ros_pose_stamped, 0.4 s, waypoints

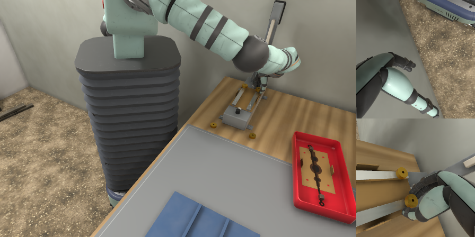R 497 -137 839, 0 -1 -100, 5 100 -1, 27, tips 13 19 104, 20 59 105, 5 60 105. L -102 383 500, -68 30 -67, -70 -1 71, 81, tips 13 10 103, 18 -89 104, 3 -89 105. Base. Camera -2 -906 1366, 15 75 -64, 98 -17 3
right_pose: {position: {x: 0.4973, y: -0.1372, z: 0.8389}, orientation: {x: -0.024, y: -1.000, z: 0.006, w: 0.000}}
right_gripper: {position: 0.0275}
right_thumb: {thumb_x: 0.0130, thumb_y: 0.0194, thumb_z: 0.1043}
right_index: {index_x: 0.0199, index_y: 0.0593, index_z: 0.1054}
right_middle: {middle_x: 0.0052, middle_y: 0.0597, middle_z: 0.1053}
left_pose: {position: {x: -0.1023, y: 0.3828, z: 0.5002}, orientation: {x: 0.604, y: -0.684, z: -0.371, w: 0.171}}
left_gripper: {position: 0.0806}
left_thumb: {thumb_x: 0.0127, thumb_y: 0.0103, thumb_z: 0.1033}
left_index: {index_x: 0.0178, index_y: -0.0890, index_z: 0.1043}
left_middle: {middle_x: 0.0034, middle_y: -0.0895, middle_z: 0.1053}
base: {forward: 0.0000, left: 0.0000, turn_left: 0.000}

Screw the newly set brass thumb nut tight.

right_pose: {position: {x: 0.4973, y: -0.1353, z: 0.8399}, orientation: {x: 0.374, y: -0.927, z: 0.001, w: 0.001}}
right_gripper: {position: 0.0270}
right_thumb: {thumb_x: 0.0133, thumb_y: 0.0202, thumb_z: 0.1042}
right_index: {index_x: 0.0197, index_y: 0.0592, index_z: 0.1054}
left_pose: {position: {x: -0.1019, y: 0.3833, z: 0.5000}, orientation: {x: 0.604, y: -0.684, z: -0.371, w: 0.171}}
base: {forward: 0.0001, left: 0.0000, turn_left: 0.000}
